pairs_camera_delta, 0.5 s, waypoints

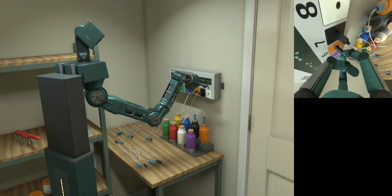R 298 -43 1588, 26 47 84, -84 54 -4, 14, tips 0 29 106, 7 4 150, -7 4 150. Base. Camera 755, -5 -97 -25

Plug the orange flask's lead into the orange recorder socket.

position x=-1 y=+1 z=+1 rotation rx=-0.1 ry=+0.0 rz=+0.0 grip=+17 thumb thumb_x=+0 thumb_y=+0 thumb_z=+1 index index_x=+12 index_y=+6 index_z=-2 middle middle_x=-12 middle_y=+6 middle_z=-2 | base forward=+0 left=+0 turn_left=+0.0
